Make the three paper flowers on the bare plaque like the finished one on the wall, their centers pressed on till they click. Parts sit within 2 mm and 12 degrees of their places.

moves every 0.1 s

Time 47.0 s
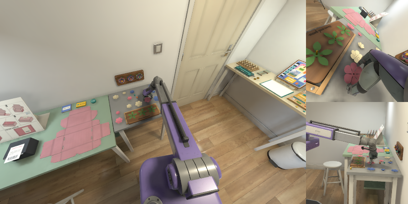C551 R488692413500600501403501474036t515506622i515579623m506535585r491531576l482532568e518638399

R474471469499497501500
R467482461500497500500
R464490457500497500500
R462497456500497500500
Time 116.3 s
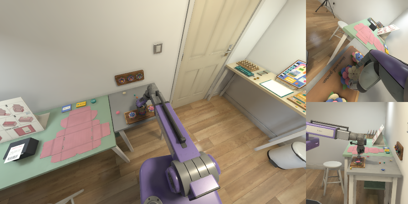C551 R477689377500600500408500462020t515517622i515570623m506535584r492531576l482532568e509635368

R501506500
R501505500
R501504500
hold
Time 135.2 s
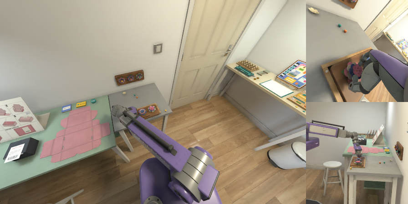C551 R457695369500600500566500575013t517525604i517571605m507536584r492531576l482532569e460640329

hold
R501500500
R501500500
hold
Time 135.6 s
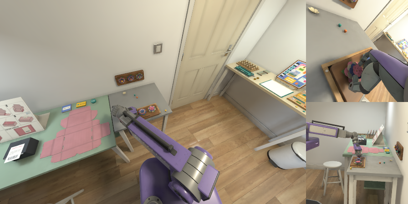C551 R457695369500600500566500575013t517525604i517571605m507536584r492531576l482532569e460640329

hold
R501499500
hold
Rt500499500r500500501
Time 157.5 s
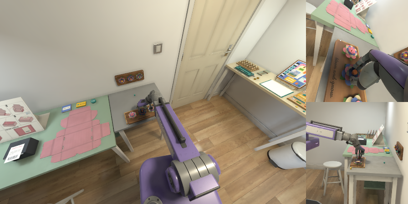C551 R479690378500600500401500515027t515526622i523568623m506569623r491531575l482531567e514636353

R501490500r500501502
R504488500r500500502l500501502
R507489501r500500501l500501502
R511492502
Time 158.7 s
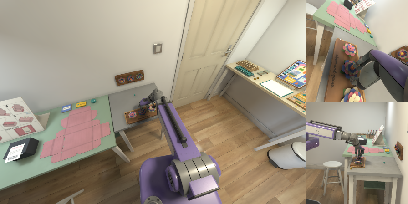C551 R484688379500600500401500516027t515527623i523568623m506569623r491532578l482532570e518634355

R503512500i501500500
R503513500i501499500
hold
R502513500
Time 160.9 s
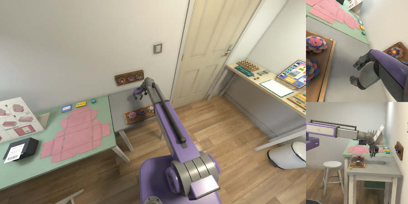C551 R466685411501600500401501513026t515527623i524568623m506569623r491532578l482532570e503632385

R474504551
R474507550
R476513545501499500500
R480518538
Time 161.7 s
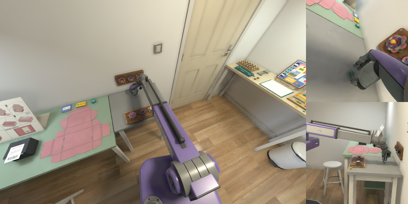C551 R454695435500600500401500511026t515527623i524568623m506569623r491532578l482532570e490641412

hold
hold
R501501500
R501504500
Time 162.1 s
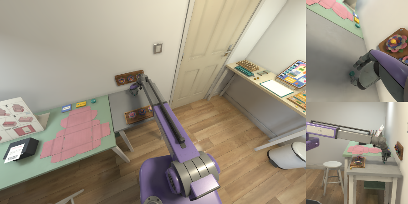C551 R454695435500600500401500511026t515527623i524568623m506569623r491532578l482532570e490641412

R501507499
R501508499t500503499i500499500m500498500
R501507499t500507499i500496500m500495500
R501505499i500496500m500495500
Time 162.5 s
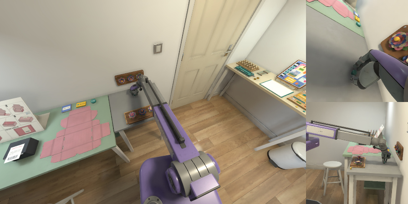C551 R454699435500600500401500511019t515531622i524566623m506565623r491532578l482532570e490644412

R501503499i500495500m500495500
R501502499t500503501i500495500m500495500
Rt500503500i500496499m500495500
Rt500504500i500496499m500496500
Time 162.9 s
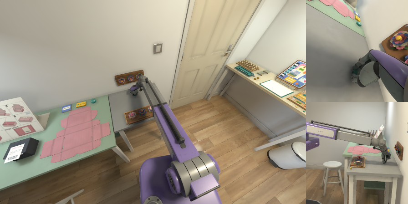C551 R454700435500600500401500511010t515534622i524560622m506560623r491532578l482532570e490645412

Rt500502499i499500500m500499499
Rt500506498i499499500m500498499r500499497l501500498
Ri499498500r500499496l502499496
Ri500497499m500496498r500499496
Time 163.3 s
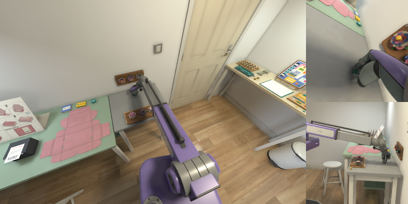C551 R454700435500600500401500511009t515536622i523561622m506560623r492531576l483531567e490645412

Ri500496499r500499496l501499496
R501497499r500499496l501500497
R501492499m500497499r500499496l501500497
R501485499r500499496l501500497
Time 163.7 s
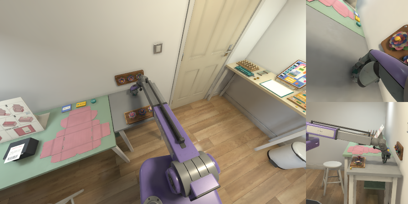C551 R454699435500600500401500511009t515535622i524560622m506559622r492530572l483531564e490645412

R504474496
R509465492r500500497
R518463482
R527470472500501500500
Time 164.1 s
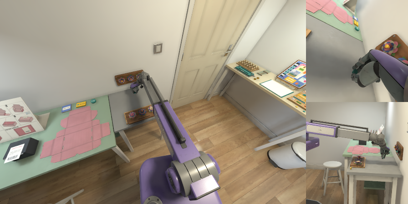C551 R457688432500600500401500511009t515535622i524560622m506559623r492529569l483531561e493635409

R534480464
R538490460r500500498
R540495459
R541498458499501500500
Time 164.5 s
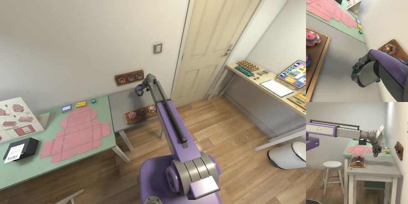C551 R473682415500600501401500513009t515535622i524560622m506559623r492529569l483531561e505630393

R540499458
R540499458
R540499458500501499500
R540500458
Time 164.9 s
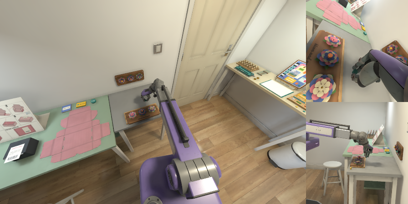C551 R488682399500600501401500514009t515535622i524560622m506559623r492529569l483531561e519630376

R538502461
R534503465499500500500
R525506475
R515507485
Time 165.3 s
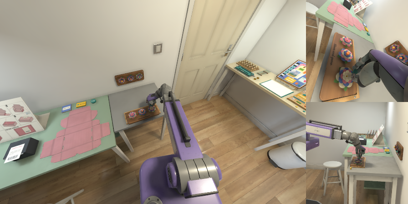C551 R499684387500600500401500515009t515535622i524560622m506559623r492529569l483531561e530631363

hold
R502501498500501500500
hold
hold
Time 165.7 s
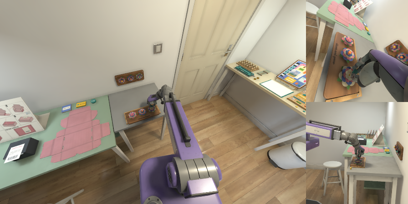C551 R500685386500600500401500515009t515535622i524560622m506559623r492529569l483531561e531632361

R502504499
R502509499
R502510499
R501509499
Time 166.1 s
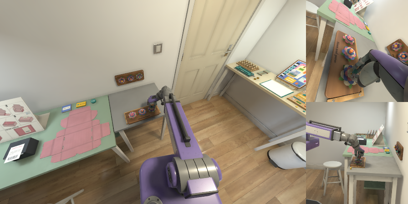C551 R501688386500600500401500515009t515535622i524560622m506559623r492529569l483531561e531634361

R501506500
R501505500
R501504500
R500503499
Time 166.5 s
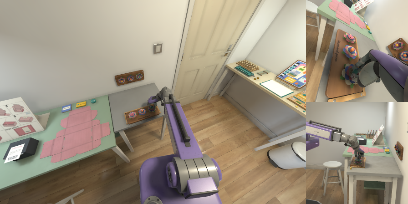C551 R501690386500600500401500515009t515535622i524560622m506559623r492529569l483531561e532636361

hold
hold
R501500500
hold
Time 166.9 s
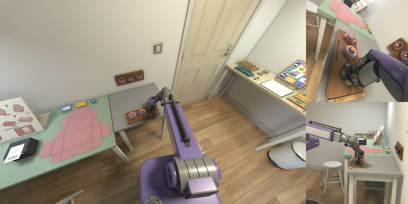C551 R501691386500600500401500515009t515535622i524560622m506559623r492529569l483531561e531636361

hold
hold
hold
Rt501505498
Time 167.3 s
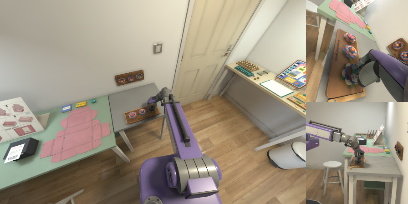C551 R501691386500600500401500515009t515535622i524560622m506559623r492529569l483531561e531636361

R501499499t501503499i500499500m500499500r500500499
R501498499t500499500i500501500m500501500r500500499
Rr499500500
Rr499500500
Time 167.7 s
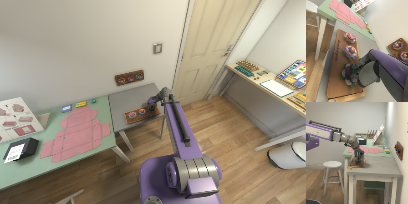C551 R501690386500600500401500515011t515534622i524561623m506560623r492529569l483531561e531636361

R500500500t500499500i500501500m500501500r500500499
Rt500498500i500502500m500502500r500500499
Rt500494500i500506500m500506500r500500501l500500501
Rt500494500i500507500m500507500r500501503l500501505
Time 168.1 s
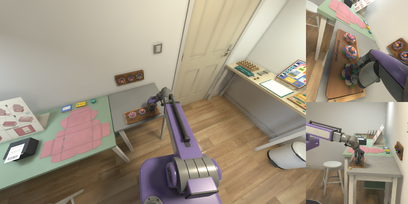C551 R501691386500600500401500515019t515530622i524565623m506564623r492529570l483531561e531636361

Rt500495500i500506500r500500505l499501506
R501498499i500503500r500500505l500501506
R501494499i500500501r499501503l500501505
R501490500i500499500r499501502
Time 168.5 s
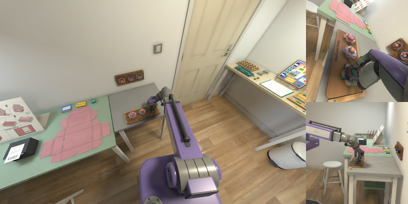C551 R501689386500600500401500515026t515527622i524569623m506568623r492530576l482532568e531636361

R504488501r500501502
R507489501r500501501l500501502
R511493502
R513497503
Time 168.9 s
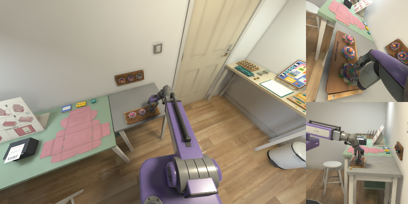C551 R504686387500600500401500515026t515527622i524568623m506568623r491532578l482533570e533633361

R510500503l500500501
R506502501
R502504500500500499500
R501506499
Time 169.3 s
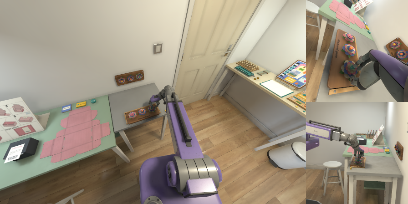C551 R506687388500600500401500515026t515527622i524568623m506568623r491532578l482532570e535633362

R501507499
R502508499
R503511500
R503513500
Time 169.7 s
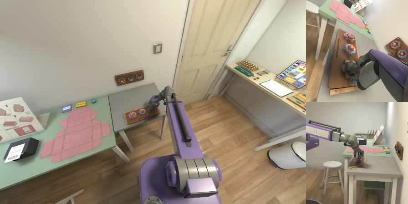C551 R504691390499600500401499516026t515527622i524569623m506568623r491532578l482532570e534638364

R502513500
hold
Ri500499501
R502513501
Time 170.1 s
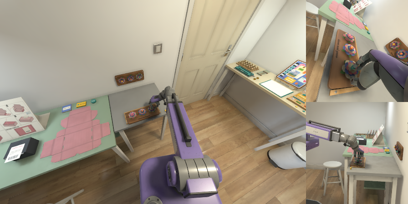C551 R504691390497600500401497516026t515527622i524568623m506568623r491532578l482532570e534638365

hold
hold
hold
R501509500
R500505500i500499499
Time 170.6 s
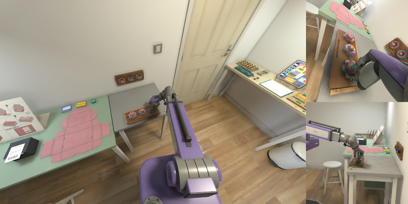C551 R504691390498600500401498516026t515527622i524568624m506568623r491532578l482532570e535638365

R500501501
R500496501
R500492500
R502489499
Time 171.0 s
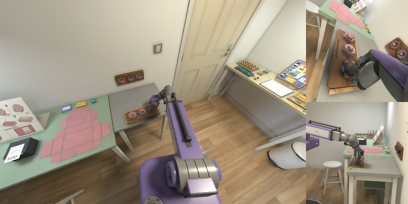C551 R506687388500600500401500515025t515527622i524567623m506568623r491532578l482532570e535633362

R510492498i500501500
R521495497500499500500
R534498496
R544499495500498500500
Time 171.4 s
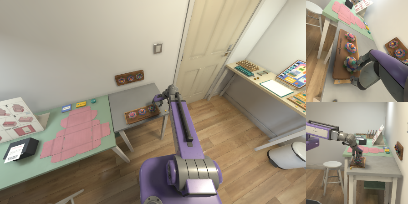C551 R515685386500600500401500514026t515527622i524568623m506568623r491532578l482532570e541631361

R549502495
R546507495
R536515496500499500500
R526522497500498499500
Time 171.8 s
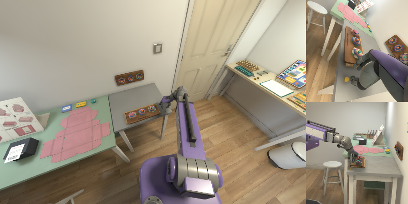C551 R531689385499600500401499513026t515527622i524568623m506568623r491532578l482532570e555634360

R514522498
R506517499
hold
R500503499
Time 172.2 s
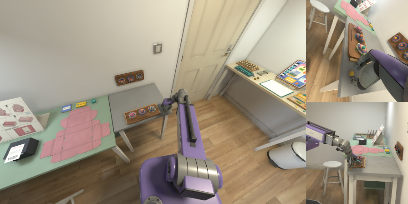C551 R534694384500600500401500512026t515527622i524568623m506568623r491532578l482532570e558639360

R500500499
hold
hold
R500502500
R500506500500499501500
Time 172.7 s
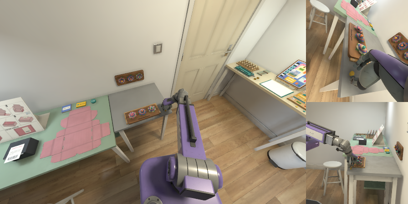C551 R533695384501600500401501512026t515527622i524568623m506568623r491532578l482532570e558640360

R500508500
R501509500t500502500m500498500
R500508500t500505500i500497500m500495500
R500506499m500495500
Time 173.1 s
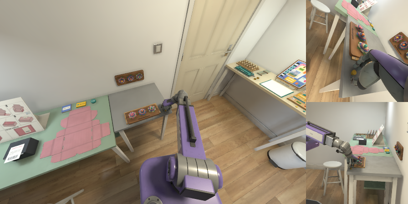C551 R533698385500600500401500511023t515529622i524568623m506566623r491532578l482532570e558643361

R500503499t500504500i500497500m500495500
R501502499t500504500i500497500m500495500
Rt500504500i500497500m500495500
Rt500504500i500497500m500496500
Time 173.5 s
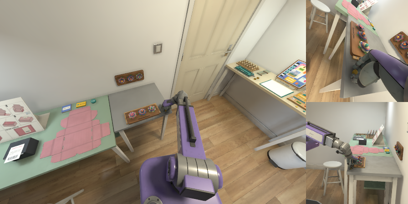C551 R533700384500600500401500511012t515534622i524563623m506560623r491532578l482532570e558644361

R500499500t500499500i500497500m500499500
Ri500497500
Ri500496499m500500499
Rt500504499i499500500m500497499
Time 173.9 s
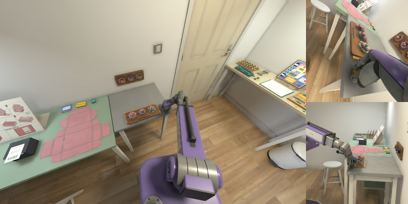C551 R533700384500600500401500511012t515533622i524560622m506559623r491532578l482532570e558644361

Rt500506498i499500500m500496499r500499497l501499498
Rr500499496l501499496
R500494500i500499500r500499496
R500486499r500499496l501500497
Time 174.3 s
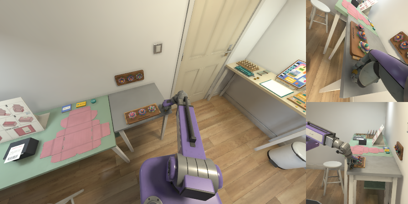C551 R533699385500600500401500511010t516535621i523560622m506559623r492531575l482531567e558643361

R496474498m500496498r500499496l501500497
R490466497t499503499r500499496
R477465495500501500500
R464471493t500504499r500500498
